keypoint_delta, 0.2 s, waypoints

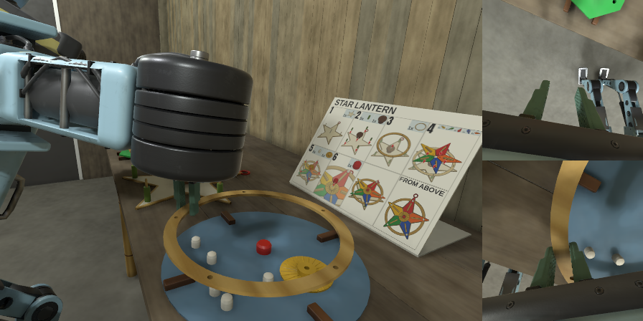R -105 280 553, 1 100 0, 91 -1 -42, 22. L -569 183 1023, -1 100 -1, 57 0 -82, 40. Base. Camera 338, 1 30 95, 100 -3 0

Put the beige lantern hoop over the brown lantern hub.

R449470590522500491482500509 L500499501501501500500501499 B499500500
